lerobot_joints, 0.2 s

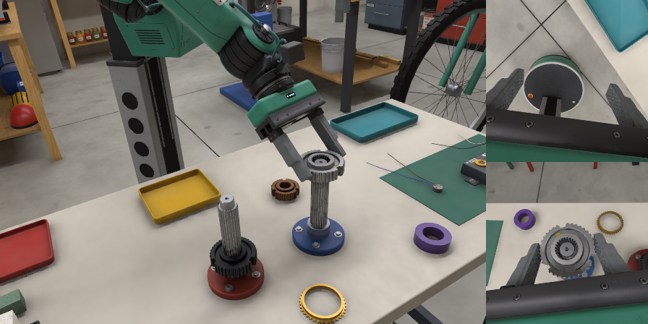R joints -33 130 -5 102 46 -26 -76, 633 -604 152, 63 -33 -70, -47 -88 -1, 69. L joints 94 13 -78 87 -86 103 -105, 577 -24 256, 0 0 -100, 0 -100 0, 110. Torso joints 648. Camera 717 -1095 457, -34 79 -52, 93 35 -7
{"right_j1.pos": -33.0, "right_j2.pos": 130.0, "right_j3.pos": -5.1, "right_j4.pos": 102.2, "right_j5.pos": 46.3, "right_j6.pos": -25.8, "right_j7.pos": -76.0, "right_grip.pos": 63, "left_j1.pos": 94.3, "left_j2.pos": 12.9, "left_j3.pos": -78.1, "left_j4.pos": 87.5, "left_j5.pos": -86.4, "left_j6.pos": 103.0, "left_j7.pos": -104.6, "left_grip.pos": 100, "t1.pos": 648.2}

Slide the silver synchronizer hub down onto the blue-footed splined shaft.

{"right_j1.pos": -33.6, "right_j2.pos": 129.7, "right_j3.pos": -4.4, "right_j4.pos": 102.5, "right_j5.pos": 46.0, "right_j6.pos": -27.1, "right_j7.pos": -75.0, "right_grip.pos": 54, "left_j1.pos": 94.4, "left_j2.pos": 13.0, "left_j3.pos": -78.0, "left_j4.pos": 87.6, "left_j5.pos": -86.3, "left_j6.pos": 103.1, "left_j7.pos": -104.5, "left_grip.pos": 100, "t1.pos": 648.0}
